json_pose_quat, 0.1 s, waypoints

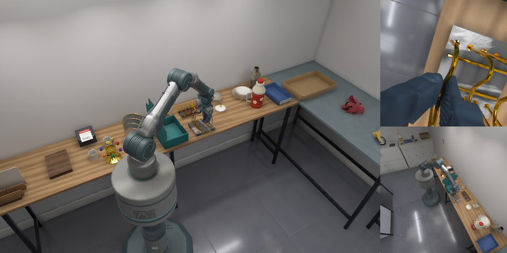R 534 -398 921, 1 0 -100, 91 41 1, 4. Base. Camera -983 -197 2283, 73 -4 -68, -7 -100 -1
{"arm": {"position": [0.534, -0.398, 0.921], "rotation": [0.005, 0.545, 0.839, 0.003], "gripper": 0.004}, "base": [0.000, 0.000, 0.000]}

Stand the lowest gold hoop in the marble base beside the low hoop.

{"arm": {"position": [0.544, -0.401, 0.903], "rotation": [0.009, 0.549, 0.836, 0.010], "gripper": 0.000}}
